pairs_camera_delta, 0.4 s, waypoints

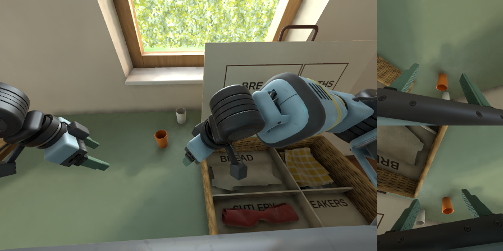R 29 82 382, -22 48 85, -74 49 -47, 85. L -264 86 368, 22 53 82, -67 -53 52, 85. Base. Head -3 46. Camera 533, 0 -70 -72

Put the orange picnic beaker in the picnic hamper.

R: position x=-118 y=-35 z=+96 rotation rx=+5.7 ry=+10.1 rz=+16.0 | L: position x=+0 y=+0 z=+0 | base forward=+0 left=+0 turn_left=+0.0 | head pan=+0.1 tilt=-0.1
